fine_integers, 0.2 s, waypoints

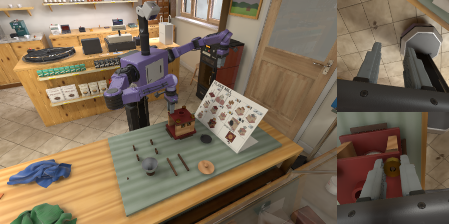R 375 -158 162, 0 0 -100, -89 46 0, 25. L 480 361 323, 0 0 -100, -16 -99 0, 36. Base. Camera 894 -909 816, -47 66 -59, 82 58 -1
37484,-15788,16187,-16357,26820,6,2507,47975,36132,32305,31312,-2491,-21,3649,0,0,0

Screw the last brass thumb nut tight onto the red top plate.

37500,-15867,16065,-15745,27185,7,3507,47996,36054,32327,31314,-2453,6,3649,-1,0,6
